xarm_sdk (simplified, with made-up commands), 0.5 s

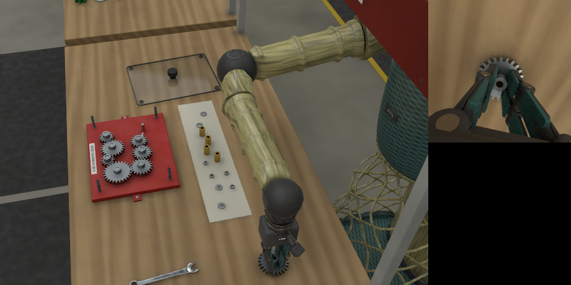R 609 270 32, -1 1 -100, 100 0 -1, 18. Base. Camera 904 879 1090, -16 -69 -71, -98 22 0
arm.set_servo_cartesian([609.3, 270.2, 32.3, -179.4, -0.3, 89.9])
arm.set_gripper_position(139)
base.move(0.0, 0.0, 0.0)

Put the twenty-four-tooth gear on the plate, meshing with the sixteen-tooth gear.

arm.set_servo_cartesian([624.9, 237.4, 100.3, -179.4, -0.4, 90.1])
arm.set_gripper_position(96)
base.move(0.2, 0.0, 0.0)
